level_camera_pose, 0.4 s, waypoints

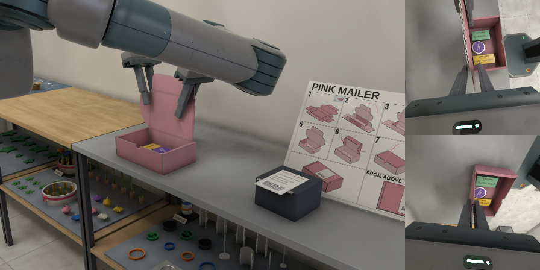R -61 347 1190, -33 92 19, -66 -8 -75, 9. L -166 334 1288, 23 92 -31, -66 -8 -75, 27. Base. Camera 492, 0 33 94, 100 -1 0
R485587548467592519434492425009 L459584572523592469434492425027 B500500500

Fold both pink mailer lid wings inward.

R484587548467592519434492425000 L447587591523592469434491425027
